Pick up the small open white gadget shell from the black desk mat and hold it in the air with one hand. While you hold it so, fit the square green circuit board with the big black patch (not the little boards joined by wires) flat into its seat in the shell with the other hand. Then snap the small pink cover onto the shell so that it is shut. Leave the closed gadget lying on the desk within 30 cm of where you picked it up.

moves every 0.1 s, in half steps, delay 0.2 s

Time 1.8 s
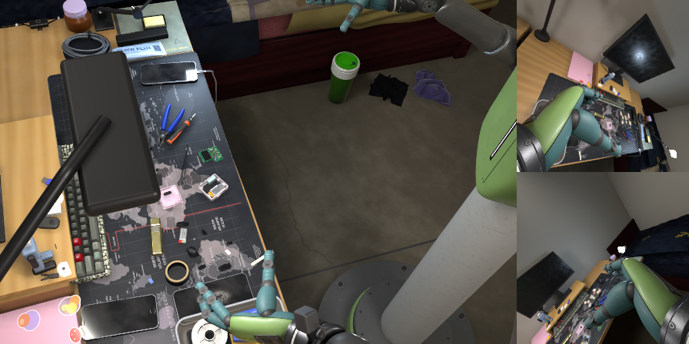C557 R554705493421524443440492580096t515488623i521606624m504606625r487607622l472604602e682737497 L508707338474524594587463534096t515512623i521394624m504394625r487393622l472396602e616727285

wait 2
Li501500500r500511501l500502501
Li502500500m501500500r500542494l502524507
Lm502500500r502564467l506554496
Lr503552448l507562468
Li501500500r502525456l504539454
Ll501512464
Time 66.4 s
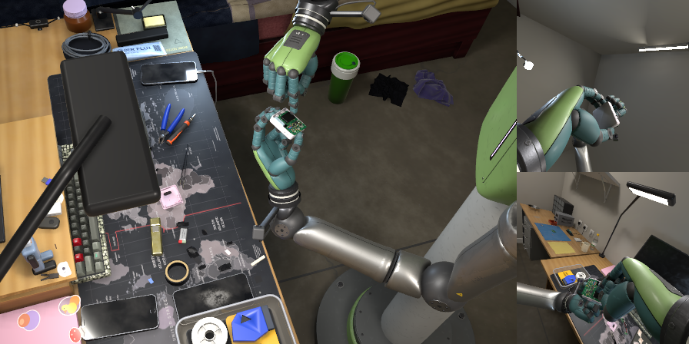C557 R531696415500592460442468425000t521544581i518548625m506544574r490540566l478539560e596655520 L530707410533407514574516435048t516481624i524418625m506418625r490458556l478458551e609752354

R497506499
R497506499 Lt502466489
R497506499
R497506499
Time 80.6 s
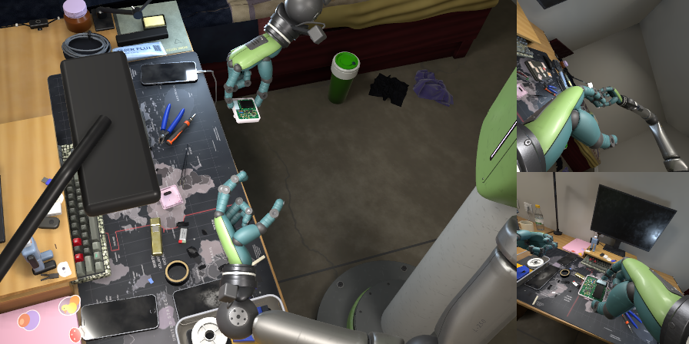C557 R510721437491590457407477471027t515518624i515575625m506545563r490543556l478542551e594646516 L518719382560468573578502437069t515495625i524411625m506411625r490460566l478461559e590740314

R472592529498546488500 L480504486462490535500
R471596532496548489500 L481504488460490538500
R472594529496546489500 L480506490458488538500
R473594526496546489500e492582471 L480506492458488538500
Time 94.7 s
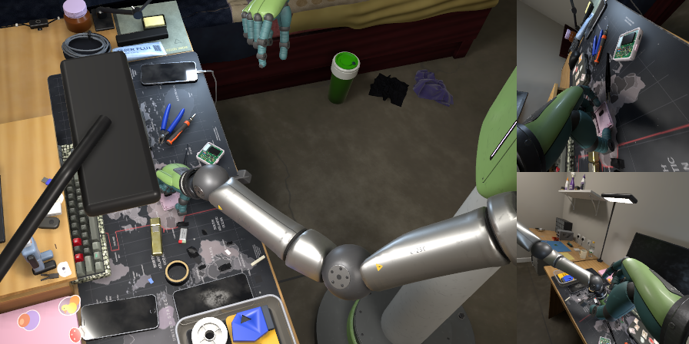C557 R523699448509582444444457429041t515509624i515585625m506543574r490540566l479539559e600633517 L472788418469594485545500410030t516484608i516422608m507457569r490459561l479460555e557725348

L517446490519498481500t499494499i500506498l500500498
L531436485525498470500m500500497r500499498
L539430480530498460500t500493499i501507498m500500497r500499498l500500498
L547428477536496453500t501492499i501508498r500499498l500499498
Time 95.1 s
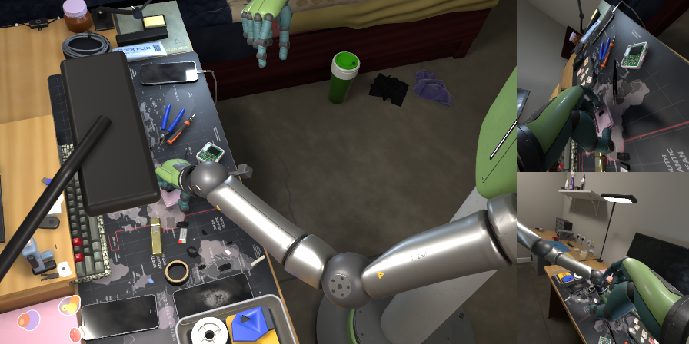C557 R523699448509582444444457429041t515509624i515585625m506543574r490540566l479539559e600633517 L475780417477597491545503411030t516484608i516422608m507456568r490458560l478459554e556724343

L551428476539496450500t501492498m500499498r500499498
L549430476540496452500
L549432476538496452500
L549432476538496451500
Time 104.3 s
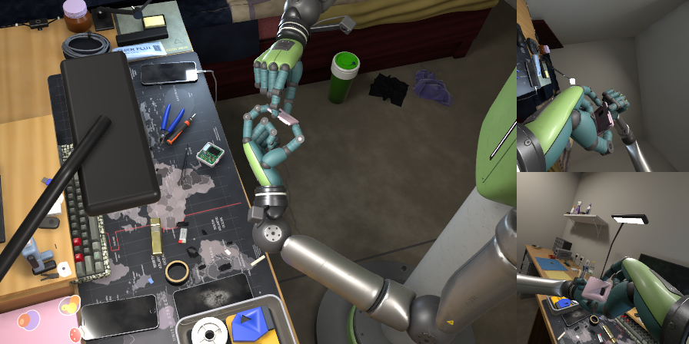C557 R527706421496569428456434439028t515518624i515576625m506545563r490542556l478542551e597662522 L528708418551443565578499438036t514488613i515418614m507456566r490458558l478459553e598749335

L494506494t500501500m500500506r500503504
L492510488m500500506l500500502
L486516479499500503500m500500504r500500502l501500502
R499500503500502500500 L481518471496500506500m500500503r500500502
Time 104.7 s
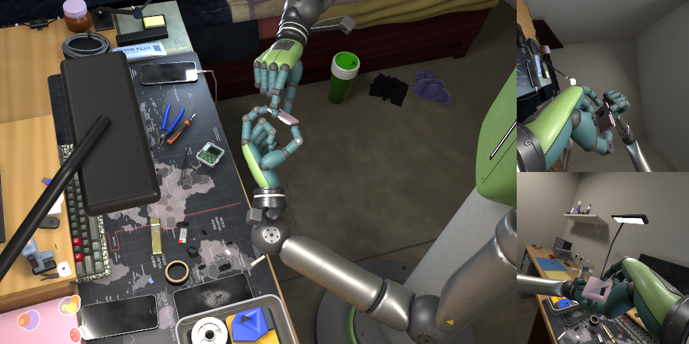C557 R527706421496569428456434439028t515518624i515576625m506545563r490542556l478542551e597662522 L527709416551443565578499438036t515488613i515418614m507456571r490461562l478460556e598749335

R489500512501506497500 L481518460489498510500t500504507i500494508l500500502
R480502526502512493500 L484516450479498518500t501509511i500489511r500500502l500500502
R470504540500520489500 L488512443471498527500t501515510i500485509
R459506557501528485500 L490510436465496534500t500511505
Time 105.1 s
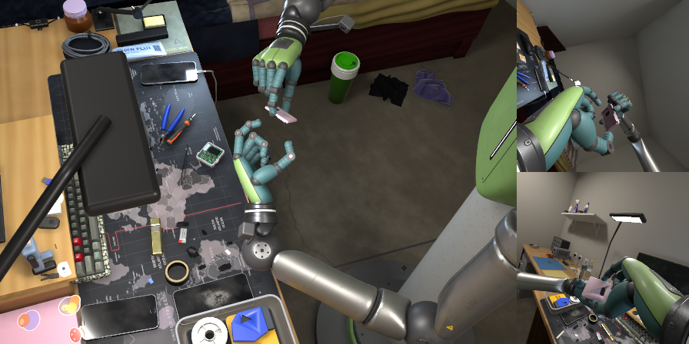C557 R525706423494570429452435441028t515518624i515576625m506545563r490542556l478542551e598661523 L524713408555453570579500438044t515493619i515411622m507456574r490461564l478460558e594747329

R454514561502534482500 L493508432462496537500t500507502r500499501e478462414
R456526556503538480500 L492506431460496538500t500503500l500501501
R461544546505540479500 L494506434458496538500
R468560535505540477500 L495506438460494538500
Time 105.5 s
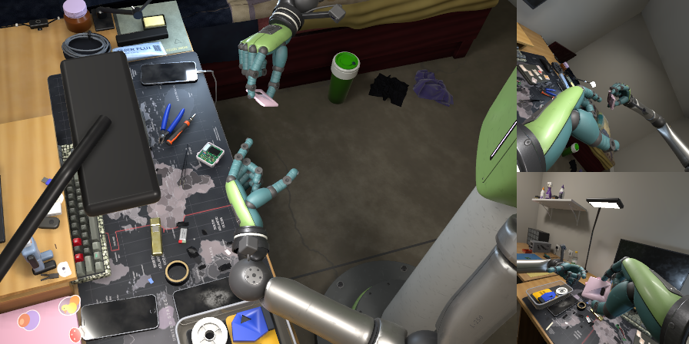C557 R516708434487571431434442452028t515518624i515576625m506545563r490542556l478542551e601660525 L522716396560484578580504440061t515505625i515401625m507456574r490460565l479460559e591742316

R471574527505544477500 L497506439460494538500
R475580524505544477500 L500508445460492538500
R476582523504544475500 L501506455463490539500
R474580522505544477500 L502506463465488538500
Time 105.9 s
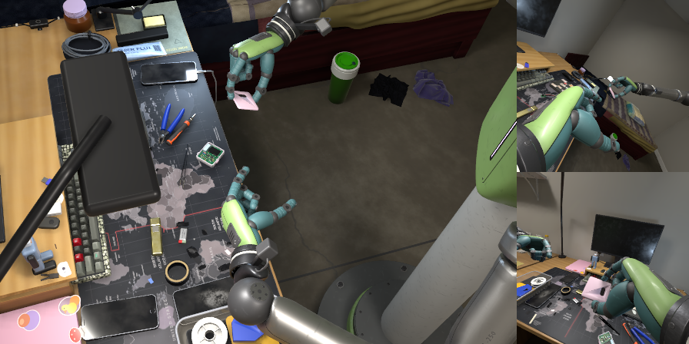C557 R509722442480576438414456475028t515518624i514576625m506545563r490542556l478542551e602665526 L521719383555525580581509441062t515505624i515401625m507456574r490460566l478461560e589732301

R473582520505546477500 L502508465463486539500
R473582520505546477500 L505508466463484539500
R473578520505544477500e481552471 L506508470465484538500
R474580522505544477500e472542463 L506508470465484538500
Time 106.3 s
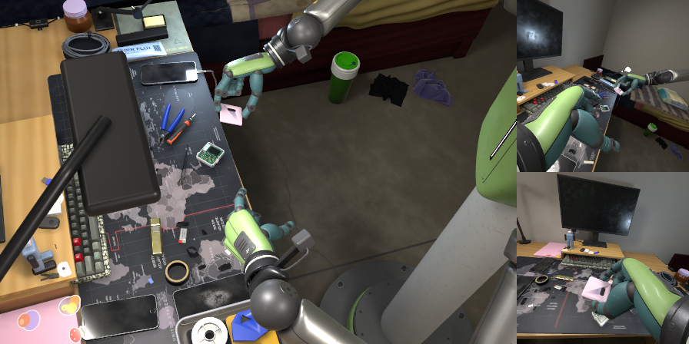C557 R503739447475581448404473504028t515518624i514576625m506545563r490542556l478542551e602680524 L521722374535560572582516446062t515506624i515401625m507456574r490460566l478461560e593724289

R473578520505544477500e470540458 L506508470466486535500
R473580520505544477500e466540453 L505508473468488535500
R476578517505538479500e468536452 L503508480474490528500
R481570513503530484500e474532456 L504506486481492519500
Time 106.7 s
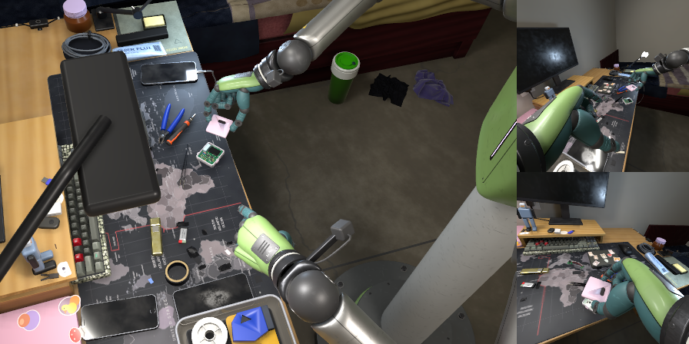C557 R497757452474587458407490536028t515518624i514576625m506545563r490542556l478542551e597691517 L521725367508583555582526449062t515506624i515401625m507456574r490460566l478461560e600717279

R488560508503520490500e483528464 L503504490488494513500
R495550504502510495500 L501502496
R497536503
R499526503
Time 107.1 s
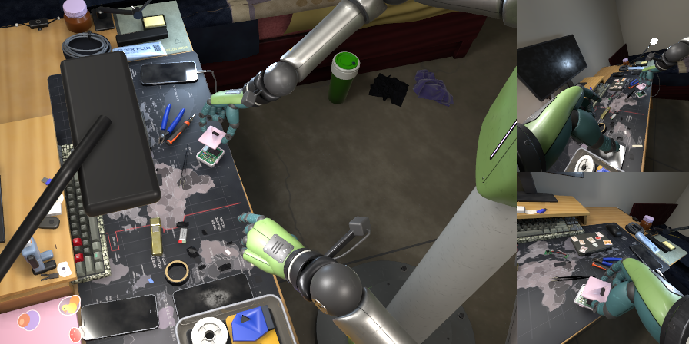C557 R494773455476591465415498553028t515518624i514576625m506545563r490542556l478542551e591699506 L521726364493589544581531450062t515506624i515401625m507456574r490460566l478461560e605715277

R500514500
hold
hold
hold
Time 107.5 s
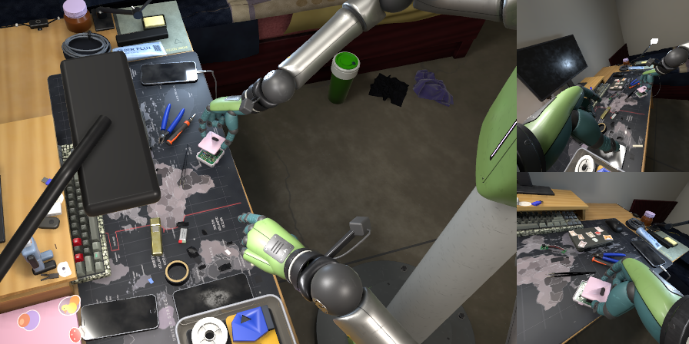C557 R494776455476591465415498553028t515518624i514576625m506545563r490542556l478542551e591701505 L521726364493589544581531450062t515506624i515401625m507456574r490460566l478461560e605715277

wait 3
R499500496500502500500
R497502492502502499500
R497506486504502499500
R496508482504504501500
R498508482504504501500
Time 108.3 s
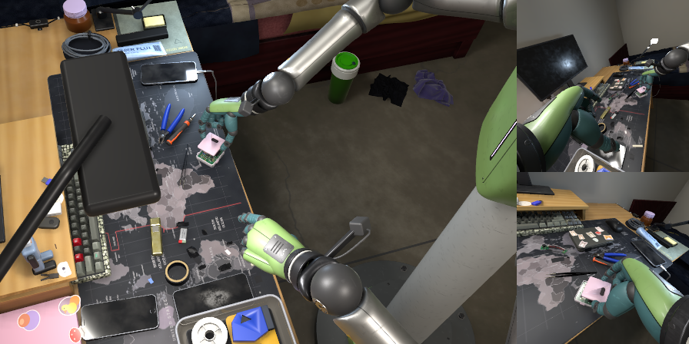C557 R493777454476591467416498554028t515518624i514576625m506545563r490542556l478542551e590702503 L521726364494589544581531450062t515506624i515401625m507456574r490460566l478461560e605715277

R497508484
R497506492
R499506496
hold
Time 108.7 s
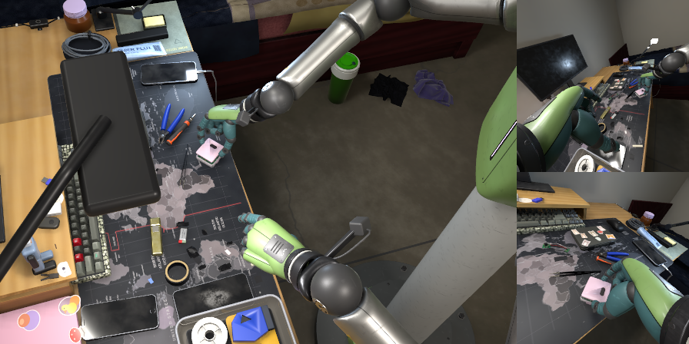C557 R492778451475592469417497556028t515518624i514576625m506545563r490542556l478542551e589704500 L521726364494589544581531450062t515506624i515401625m507456574r490460566l478461560e605715277

hold
hold
R502502499
R500504500
R500506500
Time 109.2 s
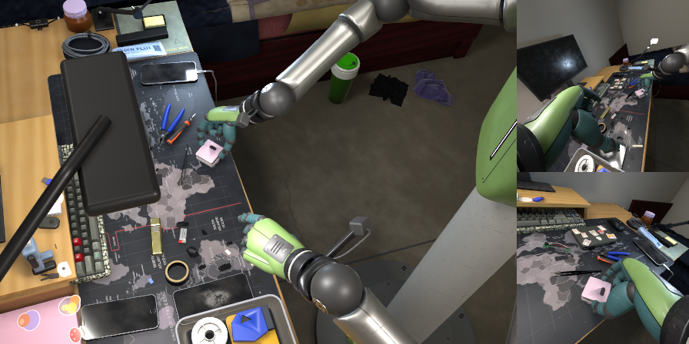C557 R492779450475592469417497556028t515518624i514576625m506545563r490542556l478542551e589704500 L521726364494589544581531450062t515506624i515401625m507456574r490460566l478461560e605715277

R500506500
R501508502
R501508502
R500508500
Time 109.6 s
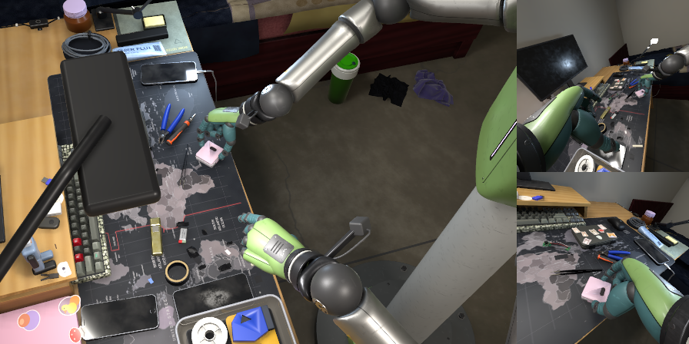C557 R492780450475592469417497556028t515517624i515576625m506545563r490542556l478542551e589705499 L521726364494589544581531450062t515506624i515401625m507456574r490460566l478461560e605715277

R500500500
hold
hold
hold
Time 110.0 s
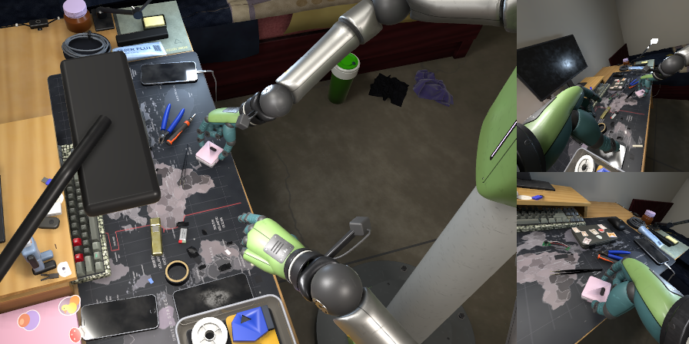C557 R492780450475592469417497556028t515517624i515576625m506545563r490542556l478542551e589705499 L521726364494589544581531450062t515506624i515401625m507456574r490460566l478461560e605715277

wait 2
R500500500t500508499i501493499
Rt500501500i500499500
Rt500499500i500501500
Rt500498500i500501500
Rt500498500i500502500
Rt500497500i500502500
Rt500495500i500505500m500499504r500499502l500499501
Rm500500506r500498506l501498505
Rm500500506l500499503
Rm500500506l501498505
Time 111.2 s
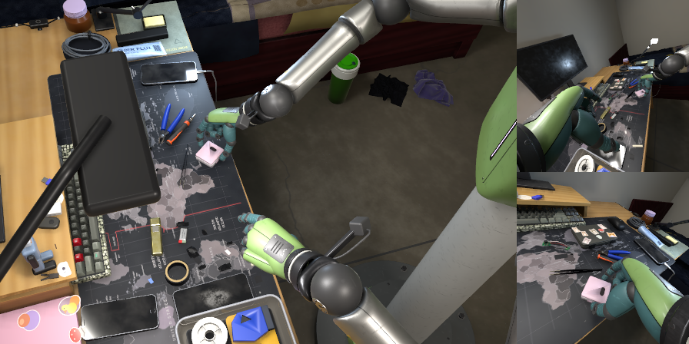C557 R492780450475592469417497556035t515513624i514580625m506544564r490542557l478542551e589705499 L521726364494589544581531450062t515506624i515401625m507456574r490460566l478461560e605715277

R500498500m500499505r500500502l500499504
R500496500m500499504r500500502
R500490500r500500502
R500482500m500500501r500500502l501500501
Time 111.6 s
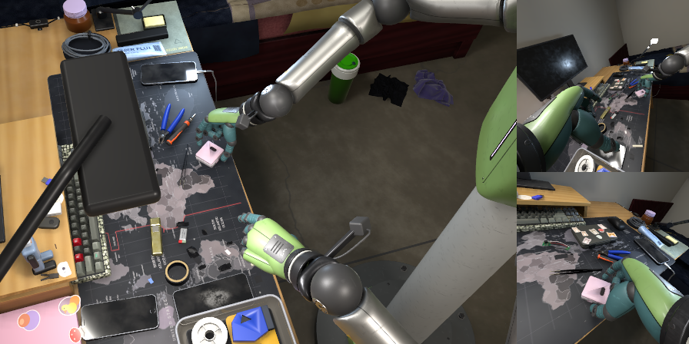C557 R493780450475592469417497556039t515510624i515583625m506544572r490540562l479539557e589705499 L521726364494589544581531450062t515506624i515401625m507456574r490460566l478461560e605715277

R500474500r500500502
R500468500
R500470500
hold
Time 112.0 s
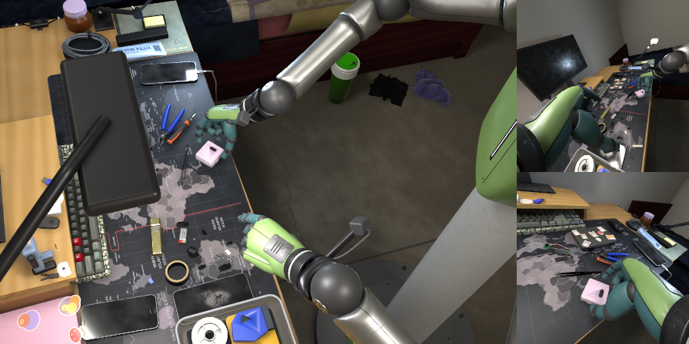C557 R493777451475592469417497556039t515510624i515583625m506543574r490540565l479539559e589703501 L521726364494589544581531450062t515506624i515401625m507456574r490460566l478461560e605715277

hold
hold
hold
hold
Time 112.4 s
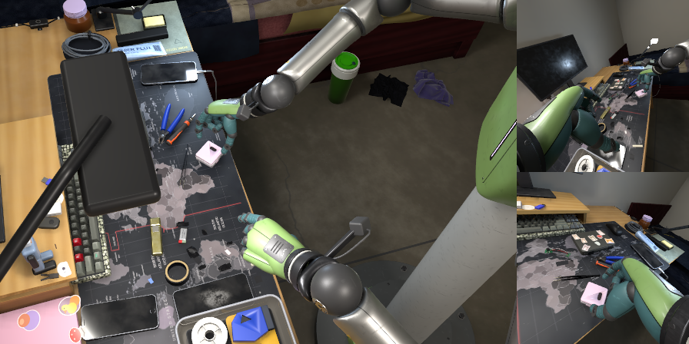C557 R493773451475592469417497556039t515510624i515583625m506543574r490540566l479539559e589702502 L521726364494589544581531450062t515506624i515401625m507456574r490460566l478461560e605715277

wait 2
R497502497
R495506493
R491512486498498501500
R488516483
R488518483498498501500
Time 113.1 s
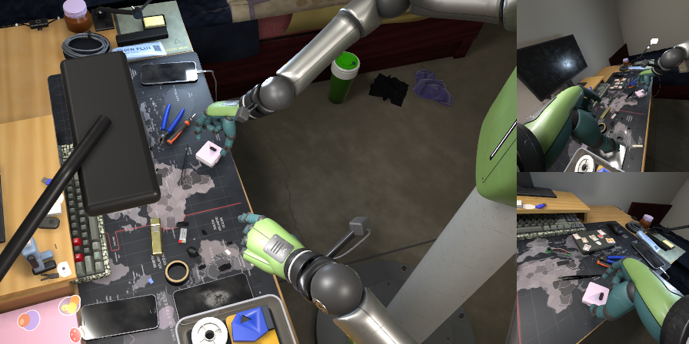C557 R492774450475592469417497556039t515510624i515583625m506543574r490540566l479539559e589702501 L521726364494589544581531450062t515506624i515401625m507456574r490460566l478461560e605715277

R490518484496498501500
R493518487e495506485
R496518495e496504489
R497514499e497504492
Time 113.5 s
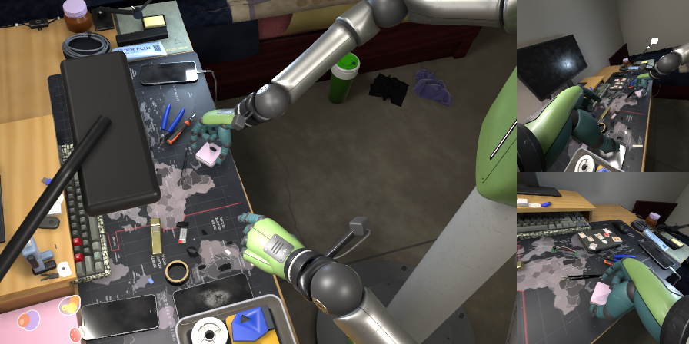C557 R489778446476591466416498554039t515510624i515583625m506543574r490540566l479539559e587705497 L521726364494589544581531450062t515506624i515401625m507456574r490460566l478461560e605715277

R499510498
R500506500
hold
hold
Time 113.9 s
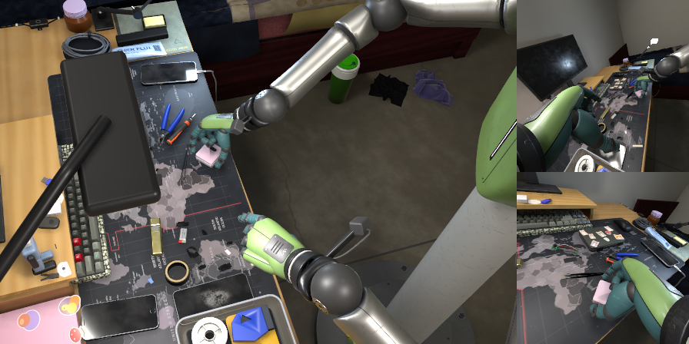C557 R489781445475591466416498554039t515510624i515583625m506543574r490540566l479539559e586706495 L521726364494589544581531450062t515506624i515401625m507456574r490460566l478461560e605715277

Rt500503500i501497500
Rt500505500i501495500
Ri500495500
Rt500504500i500495500
Rt500504500i500495500
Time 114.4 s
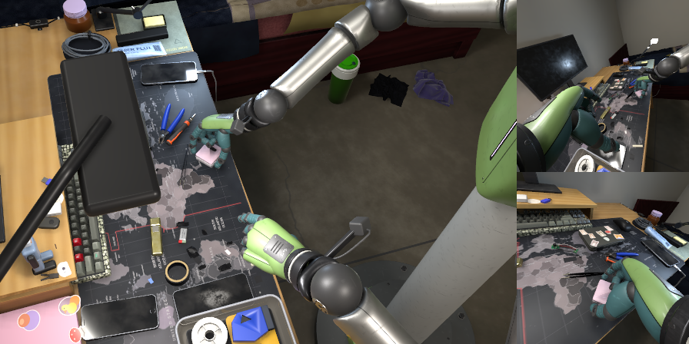C557 R489781445475591466416498554034t515513624i515580625m506543574r490540566l479539559e587706495 L521726364494589544581531450062t515506624i515401625m507456574r490460566l478461560e605715277

hold
Rt500501500i500498500
Rt500503500i500496500m500500498r500501498l500500499
Rm500500497r500500497l500500498
Rt500505499i500495499m500500497l500500497
Rt500506499i500495499m500500497r500500497
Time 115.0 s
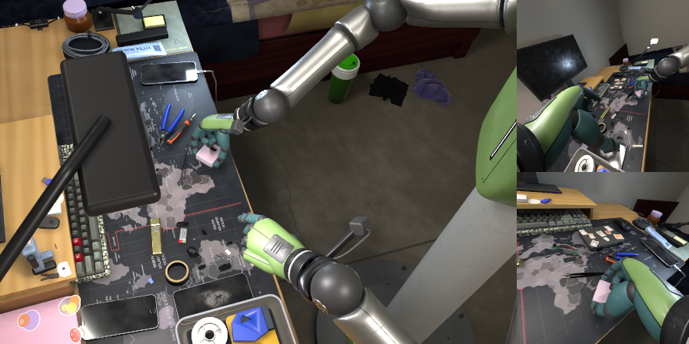C557 R489781445475591466416498554030t515515625i515576626m506543573r490540565l479539559e587706495 L521726364494589544581531450062t515506624i515401625m507456574r490460566l478461560e605715277

Rm500500497l500501498
Rt500505500
Rt500504500i501496500m500500499
Rt500501500i500499500m500500501l500499500
